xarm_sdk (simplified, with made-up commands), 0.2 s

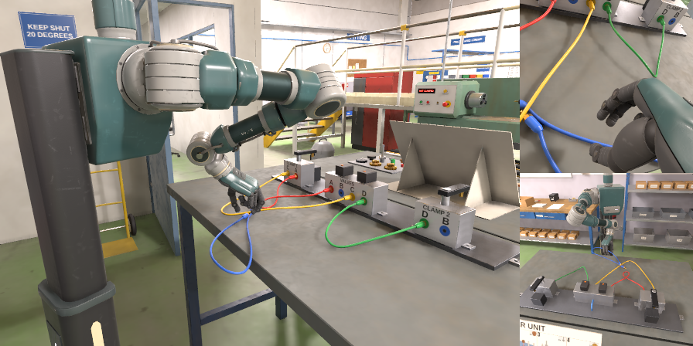R 354 -43 73, 19 18 -96, 63 -78 -3, 30, tips 15 24 124, 24 69 126, 7 69 126, -10 40 66, -21 39 60. Base. Camera -296 -661 415, 73 63 -26, 65 -76 -2
arm.set_servo_cartesian([353.8, -43.1, 72.9, -178.5, -15.2, 38.3])
arm.set_gripper_position(263)
arm.move_thumb(15.0, 24.2, 124.4)
arm.move_index(23.9, 69.0, 125.5)
arm.move_middle(6.7, 68.9, 125.7)
arm.move_ring(-10.0, 40.4, 65.7)
arm.move_little(-21.1, 39.0, 59.8)
base.move(0.0, 0.0, 0.0)

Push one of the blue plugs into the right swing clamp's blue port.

arm.set_servo_cartesian([359.7, -37.9, 62.9, -178.6, -12.1, 39.6])
arm.set_gripper_position(207)
arm.move_thumb(15.5, 29.7, 122.9)
arm.move_index(23.4, 66.0, 124.5)
arm.move_middle(6.1, 65.4, 124.2)
arm.move_ring(-10.0, 40.7, 65.3)
arm.move_little(-21.0, 39.0, 58.7)
base.move(-0.1, 0.0, 0.0)
